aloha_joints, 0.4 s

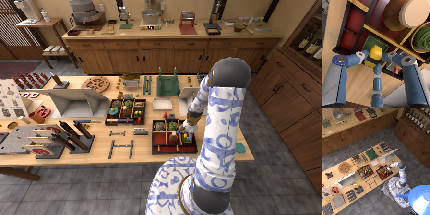R joints 8 34 3 130 -7 17 1, 401 -35 73, 0 -1 -100, 100 -1 0, 24, tips 0 -26 147, 14 10 143, -13 11 144. Torso joints 586. Base. Camera 16 149 825, 63 -2 -77, -3 -100 0
[0.143, 0.592, 0.050, 2.266, -0.120, 0.289, 0.023, 0.17, 0.000, -0.026, 0.147, 0.014, 0.010, 0.143, -0.013, 0.011, 0.144, 0.586, 0.000, 0.000, 0.000]

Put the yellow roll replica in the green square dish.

[0.132, 0.623, 0.036, 2.230, -0.118, 0.328, 0.037, 0.06, 0.000, -0.005, 0.138, 0.016, -0.001, 0.142, -0.011, -0.005, 0.139, 0.586, 0.000, 0.000, 0.000]
